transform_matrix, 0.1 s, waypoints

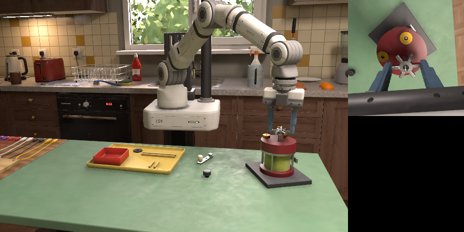R 580 424 156, 0 0 -100, 25 97 0, 51. Base. Camera 1568 271 438, -96 -17 -24, -17 99 -2
matrix: -0.969 0.247 -0.001 0.580 0.247 0.969 -0.004 0.424 0.000 -0.004 -1.000 0.156; gripper: 0.051
base: 0.000 0.000 0.000

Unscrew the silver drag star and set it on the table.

matrix: -0.998 -0.066 -0.007 0.581 -0.066 0.998 -0.003 0.424 0.007 -0.002 -1.000 0.155; gripper: 0.041
